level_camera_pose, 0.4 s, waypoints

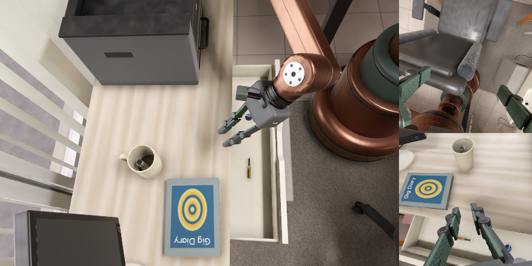R 3 735 258, -58 80 -18, -33 -2 94, 26. L 603 429 83, 18 98 5, -98 18 4, 138. Camera 983, -9 94 34, 100 10 0
R501684314442580482467498594026 L651607271518598505402518504138

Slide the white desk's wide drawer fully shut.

R538694328435576491483498599026 L651607271517598505402517504138
